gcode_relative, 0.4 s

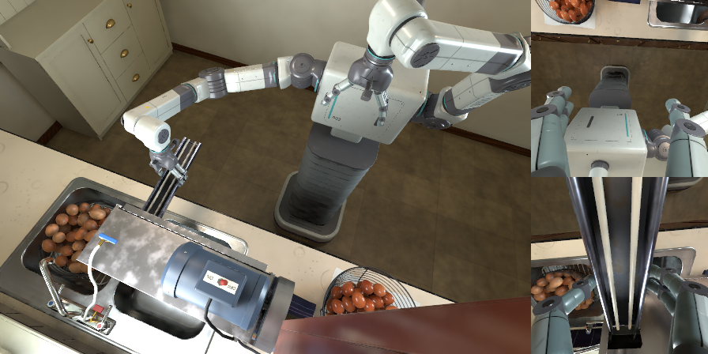R 544 -575 275, 11 0 -99, 3 100 1, 67, tips 0 -39 145, 12 45 147, -12 45 147. L 334 -60 638, 0 0 -100, 0 -100 0, 126, tips 0 75 145, 12 -74 147, -12 -74 147. Camera 875 -124 1163, -46 -13 -88, -35 93 5

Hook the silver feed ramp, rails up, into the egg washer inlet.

T1 G91 G1 X7.9 Y-0.7 Z-6.1 A0.0 B0.1 C0.5 S52.4
T2 G91 G1 X0.5 Y-0.1 Z-0.1
